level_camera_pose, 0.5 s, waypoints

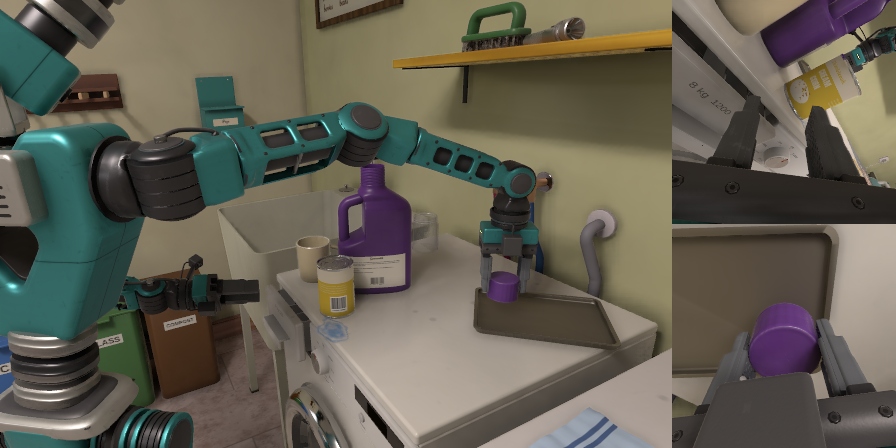R 307 394 753, -1 100 1, -99 -1 16, 57. L -202 430 840, 99 7 15, 15 -76 -64, 42. Camera 1311, -2 32 95, 100 5 0
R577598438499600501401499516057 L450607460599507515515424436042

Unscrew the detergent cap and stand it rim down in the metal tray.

R580607437500600500403500523047 L447624461598503519510406467042
